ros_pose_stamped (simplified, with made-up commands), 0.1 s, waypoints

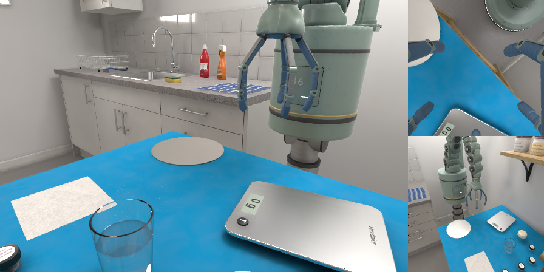R 423 51 143, 2 -1 -100, 13 99 -1, 134, tips 0 -78 192, 68 -22 192, 42 58 192, -42 58 192, -68 -22 192. Camera 945 303 265, -71 -61 -33, -65 76 0
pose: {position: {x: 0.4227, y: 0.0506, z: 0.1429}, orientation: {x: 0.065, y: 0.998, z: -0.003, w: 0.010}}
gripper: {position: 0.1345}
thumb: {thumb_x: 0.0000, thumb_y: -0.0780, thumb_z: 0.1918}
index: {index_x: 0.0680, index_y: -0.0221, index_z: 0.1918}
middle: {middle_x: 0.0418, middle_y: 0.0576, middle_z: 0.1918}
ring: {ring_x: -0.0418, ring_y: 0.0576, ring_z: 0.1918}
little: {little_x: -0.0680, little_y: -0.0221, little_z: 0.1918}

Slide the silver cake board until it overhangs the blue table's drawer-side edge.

pose: {position: {x: 0.4334, y: -0.0226, z: 0.1106}, orientation: {x: 0.113, y: 0.993, z: -0.015, w: 0.024}}
gripper: {position: 0.1210}
thumb: {thumb_x: 0.0000, thumb_y: -0.0661, thumb_z: 0.1918}
index: {index_x: 0.0640, index_y: -0.0211, index_z: 0.1918}
middle: {middle_x: 0.0388, middle_y: 0.0532, middle_z: 0.1918}
ring: {ring_x: -0.0389, ring_y: 0.0532, ring_z: 0.1918}
little: {little_x: -0.0640, little_y: -0.0211, little_z: 0.1918}
